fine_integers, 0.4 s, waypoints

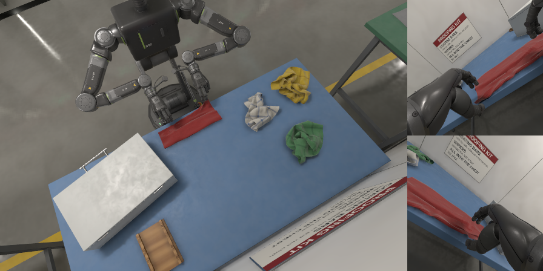R 428 -124 906, 48 2 -88, 87 4 48, 48, tips 15 15 124, 24 78 125, 6 78 125, -10 40 66, -21 40 59. L 402 101 903, 48 -1 -88, -88 3 -48, 49, tips 15 -15 124, 24 -79 125, 6 -79 125, -10 -40 66, -22 -39 59. Base. Camera 1054 -152 2019, -36 12 -92, 46 88 -6
42789,-12437,90646,18940,19898,5108,4800,1502,1541,12427,2363,7847,12540,647,7835,12524,-951,4045,6581,-2109,3951,5907,40239,10063,90269,-19141,19721,-5017,4852,1489,-1529,12412,2399,-7877,12536,634,-7884,12492,-973,-3989,6567,-2162,-3926,5940,0,0,0

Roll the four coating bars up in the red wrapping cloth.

43353,-10882,90874,17819,22470,4772,6957,1507,458,12424,2361,8902,12538,645,8918,12525,-963,4035,6543,-2137,3956,5889,42882,6409,90744,-17977,22318,-4795,6931,1494,-447,12409,2398,-8929,12533,636,-8935,12490,-976,-3980,6566,-2117,-3934,5895,-12,3,0
